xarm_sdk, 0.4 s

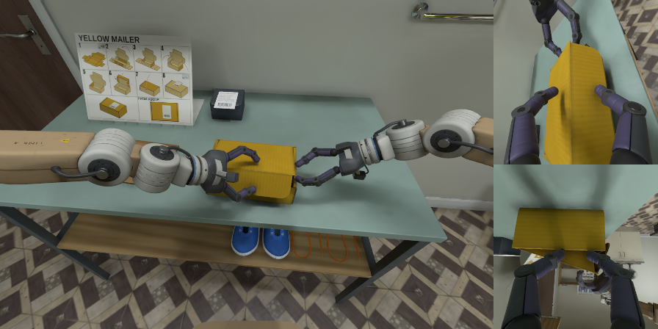R 480 -140 88, 14 82 -56, -99 17 0, 34, tips 0 -26 146, 0 25 147. L 456 -16 106, 40 -74 -54, -72 11 -69, 58, tips 0 39 146, 0 -36 146. Base. Head 0 47. Camera 103 0 520, 68 0 -73, 0 -100 0
right.set_servo_cartesian([480.5, -140.1, 88.5, 179.9, 55.9, -99.7])
right.set_gripper_position(228)
right.move_thumb(0.0, -25.6, 146.1)
right.move_index(0.0, 24.9, 146.8)
left.set_servo_cartesian([455.9, -16.5, 105.6, -128.1, -29.2, -130.4])
left.set_gripper_position(388)
left.move_thumb(0.0, 38.5, 145.8)
left.move_index(0.0, -35.6, 146.4)
base.move(0.0, 0.0, 0.0)
head.move(0.0, 47.1)

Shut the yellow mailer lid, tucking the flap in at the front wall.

right.set_servo_cartesian([479.7, -140.4, 77.7, 179.9, 54.9, -100.1])
right.set_gripper_position(229)
right.move_thumb(0.0, -25.8, 146.6)
right.move_index(0.0, 24.4, 147.6)
left.set_servo_cartesian([471.9, -18.6, 120.2, -132.9, -31.7, -128.0])
left.set_gripper_position(368)
left.move_thumb(0.0, 34.8, 145.9)
left.move_index(0.0, -35.1, 146.4)
